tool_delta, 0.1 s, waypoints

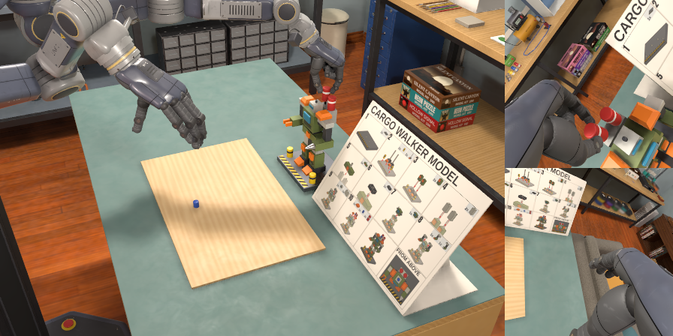R -150 503 809, 0 100 0, 97 0 -25, 96, tips 15 -12 123, 21 106 124, 4 106 125, -13 107 122, -28 104 102. L 191 670 1282, 0 100 0, -99 0 12, 8, tips 16 -30 124, 16 -61 125, 7 -45 63, -10 -43 56, -22 -42 51. Base. Camera 914, 0 59 81, 100 1 0

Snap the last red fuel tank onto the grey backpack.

R499500499500500500500 L500499500500500500492t502487496i502513496m500500500r500500500l501501500 B500500500
